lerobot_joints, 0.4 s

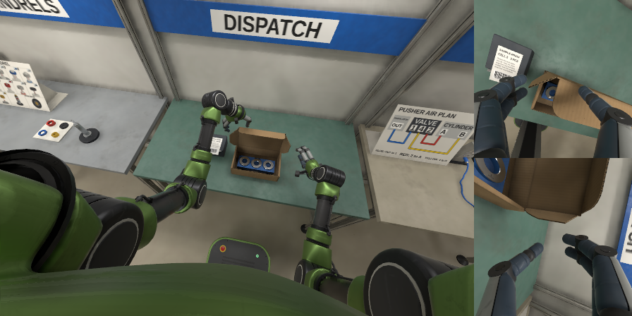R joints 9 -6 108 11 -73 -39, 596 -207 1050, 86 39 -33, 23 29 93, 31, tips 0 -24 145, 12 23 147, -12 26 146. L joints -3 24 92 39 -86 114, 664 118 1103, 23 -4 -97, 29 -95 11, 80, tips 0 49 146, 12 -48 147, -12 -48 147. Torso joints 789. Base. Camera 99 12 1779, 49 9 -86, 19 -98 0
{"right_j1.pos": 8.6, "right_j2.pos": -5.8, "right_j3.pos": 108.2, "right_j4.pos": 11.0, "right_j5.pos": -72.6, "right_j6.pos": -39.3, "right_grip.pos": 25, "right_thumb_x.pos": 0.0, "right_thumb_y.pos": -23.7, "right_thumb_z.pos": 145.3, "right_index_x.pos": 11.5, "right_index_y.pos": 22.8, "right_index_z.pos": 146.7, "right_middle_x.pos": -11.5, "right_middle_y.pos": 25.9, "right_middle_z.pos": 146.4, "left_j1.pos": -3.0, "left_j2.pos": 23.5, "left_j3.pos": 91.5, "left_j4.pos": 38.5, "left_j5.pos": -85.8, "left_j6.pos": 113.7, "left_grip.pos": 64, "left_thumb_x.pos": 0.0, "left_thumb_y.pos": 49.3, "left_thumb_z.pos": 145.8, "left_index_x.pos": 11.5, "left_index_y.pos": -48.1, "left_index_z.pos": 146.6, "left_middle_x.pos": -11.5, "left_middle_y.pos": -48.1, "left_middle_z.pos": 147.0, "t1.pos": 789.3, "forward.pos": 0.0, "left.pos": 0.0, "turn_left.pos": 0.0}

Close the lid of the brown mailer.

{"right_j1.pos": 9.6, "right_j2.pos": 6.4, "right_j3.pos": 95.9, "right_j4.pos": 17.2, "right_j5.pos": -83.9, "right_j6.pos": -43.5, "right_grip.pos": 13, "right_thumb_x.pos": 0.0, "right_thumb_y.pos": -16.0, "right_thumb_z.pos": 145.3, "right_index_x.pos": 11.5, "right_index_y.pos": 14.9, "right_index_z.pos": 146.6, "right_middle_x.pos": -11.5, "right_middle_y.pos": 18.0, "right_middle_z.pos": 146.4, "left_j1.pos": -3.0, "left_j2.pos": 23.3, "left_j3.pos": 92.0, "left_j4.pos": 38.5, "left_j5.pos": -86.0, "left_j6.pos": 113.8, "left_grip.pos": 64, "left_thumb_x.pos": 0.0, "left_thumb_y.pos": 48.9, "left_thumb_z.pos": 145.6, "left_index_x.pos": 11.5, "left_index_y.pos": -48.1, "left_index_z.pos": 146.6, "left_middle_x.pos": -11.5, "left_middle_y.pos": -47.8, "left_middle_z.pos": 146.9, "t1.pos": 789.4, "forward.pos": -0.1, "left.pos": -0.1, "turn_left.pos": 0.0}
